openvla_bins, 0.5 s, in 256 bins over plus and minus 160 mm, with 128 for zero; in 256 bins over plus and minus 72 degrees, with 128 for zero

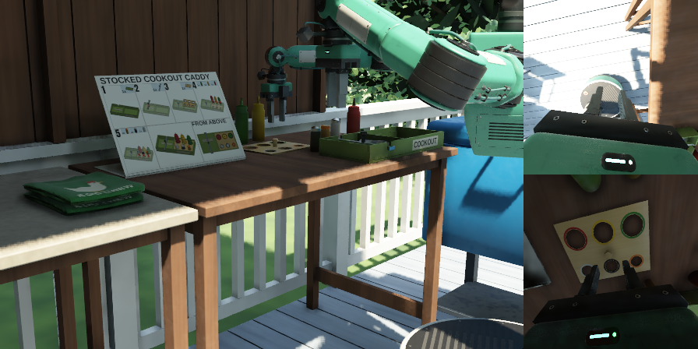R 51 -192 2005, 1 98 22, 71 -16 69, 44. L 163 -159 1274, 1 98 21, -41 -19 89, 30. Base. Camera 1142, 0 -98 -21

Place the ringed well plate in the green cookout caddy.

128 134 130 128 125 128 109 128 128 128 128 128 128 69 128 128 128
